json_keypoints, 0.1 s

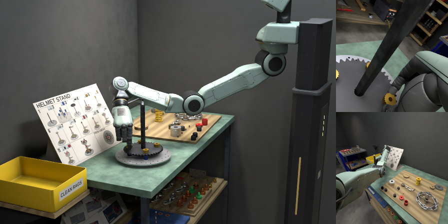R 503 543 67, -9 -2 -100, -56 82 4, 8, tips 18 37 148, 21 75 149, 8 52 85, -13 48 76. Camera -607 2163 763, 48 -84 -27, -87 -49 0
{"arm": {"points": [514.2, 544.9, 186.0, 510.9, 531.1, 66.0, 495.3, 553.9, 67.0], "thumb": [18.3, 37.1, 147.7], "index": [21.0, 75.4, 148.8], "middle": [8.3, 52.4, 85.3], "ring": [-13.3, 48.4, 75.5]}}

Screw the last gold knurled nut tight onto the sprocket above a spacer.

{"arm": {"points": [514.5, 542.2, 185.6, 507.0, 533.1, 65.8, 499.6, 551.7, 66.5], "thumb": [21.4, 58.7, 141.0], "index": [24.2, 54.7, 141.7], "middle": [8.3, 52.5, 81.2], "ring": [-13.3, 48.4, 73.2]}}
